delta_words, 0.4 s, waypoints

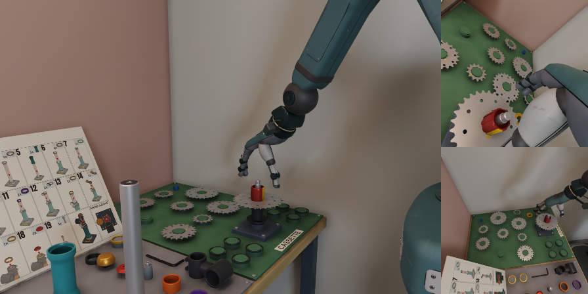R 94 263 873, 0 100 0, -60 0 80, 96, tips 15 -15 121, 21 109 123, 4 109 124. Base. Camera 405, 0 20 98, 100 1 0

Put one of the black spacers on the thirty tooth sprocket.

R right 20 up 22 away 35 cw 4 close 12t500511503i500483503m500482501 B500500500
